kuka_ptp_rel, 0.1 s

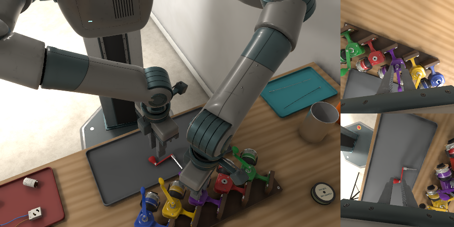R joints 107 6 -116 100 -76 64 -24, 538 49 67, -1 0 -100, 94 35 -1, 24. L joints 107 19 -122 81 -69 68 93, 692 120 82, 0 0 -100, 64 -77 0, 23. Torso joints 720. Camera 985 -37 825, -58 16 -80, 26 97 0

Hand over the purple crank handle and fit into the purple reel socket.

R: PTP_REL {A1 -0.98, A2 -0.44, A3 -0.42, A4 -0.69, A5 -1.12, A6 -0.74, A7 -0.28}
L: PTP_REL {A1 0.76, A2 0.13, A3 0.46, A4 -0.16, A5 0.53, A6 0.97, A7 -0.32}
L: GRIP(23.9)
